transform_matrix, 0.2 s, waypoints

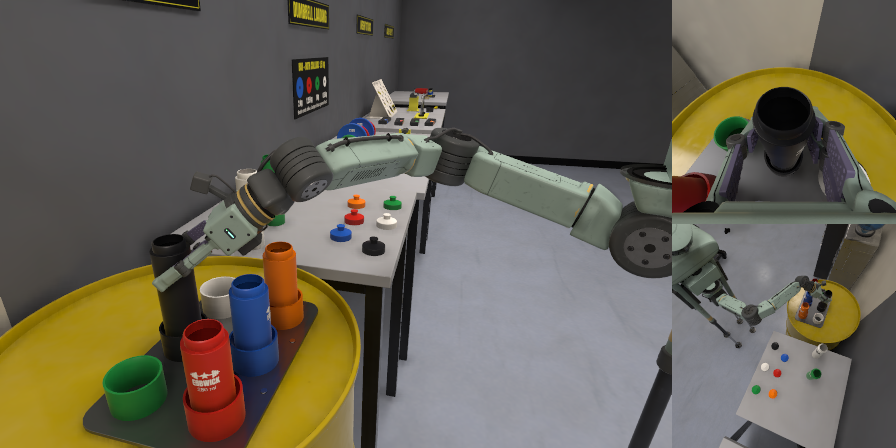R 838 471 150, 64 49 -59, 61 -79 0, 54. Base. Camera 342 811 452, 48 -79 -39, -85 -52 0
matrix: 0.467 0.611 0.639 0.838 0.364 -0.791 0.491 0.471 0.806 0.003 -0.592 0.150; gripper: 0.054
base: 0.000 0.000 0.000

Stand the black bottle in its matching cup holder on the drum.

matrix: 0.473 0.612 0.635 0.838 0.362 -0.791 0.493 0.471 0.803 -0.003 -0.595 0.149; gripper: 0.064
